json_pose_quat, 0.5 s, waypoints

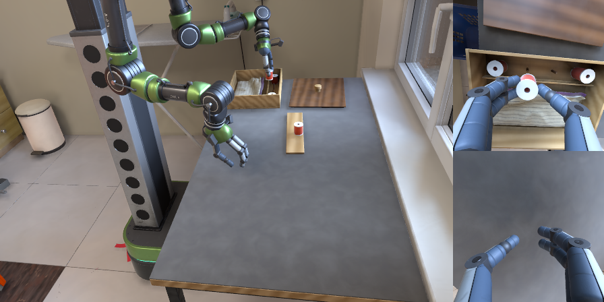R 377 -301 62, 40 0 -92, 88 -26 39, 30, tips 0 -24 145, 12 23 147, -12 23 147. L 421 348 95, 13 -2 -99, 3 -100 3, 25, tips 0 21 145, 12 -21 146, -12 -21 146. Base. Camera 595 -1218 729, -21 81 -55, 98 19 -11
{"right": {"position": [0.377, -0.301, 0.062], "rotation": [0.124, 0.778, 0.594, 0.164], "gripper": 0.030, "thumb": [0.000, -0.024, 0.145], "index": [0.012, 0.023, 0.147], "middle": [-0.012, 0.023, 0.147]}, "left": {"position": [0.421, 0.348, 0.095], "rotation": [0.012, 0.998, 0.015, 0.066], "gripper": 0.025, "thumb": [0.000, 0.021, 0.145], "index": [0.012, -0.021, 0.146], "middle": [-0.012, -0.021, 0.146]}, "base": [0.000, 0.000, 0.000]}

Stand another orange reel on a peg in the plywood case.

{"right": {"position": [0.377, -0.302, 0.062], "rotation": [0.126, 0.776, 0.596, 0.163], "middle": [-0.012, 0.024, 0.147]}, "left": {"position": [0.420, 0.347, 0.089], "rotation": [0.009, 0.998, 0.016, 0.065], "gripper": 0.010, "thumb": [0.000, 0.012, 0.142], "index": [0.012, -0.014, 0.144], "middle": [-0.012, -0.014, 0.144]}}
